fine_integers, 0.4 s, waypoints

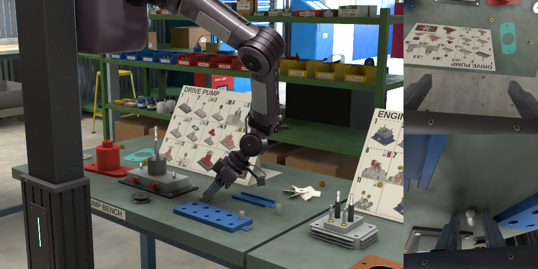R 256 -211 16, -36 54 -76, -83 -56 0, 31. L 504 89 550, 0 0 -100, 0 100 0, 110. Base. Camera -908 -1270 574, 71 66 -23, 68 -74 -1
25622,-21099,1569,-23644,12584,8625,3104,50414,8935,55027,-3,-31401,-27,11000,0,0,0

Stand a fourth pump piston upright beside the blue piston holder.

25629,-21073,1537,-23647,12595,8601,1000,50410,8945,55020,-4,-31393,-5,11000,12,10,1
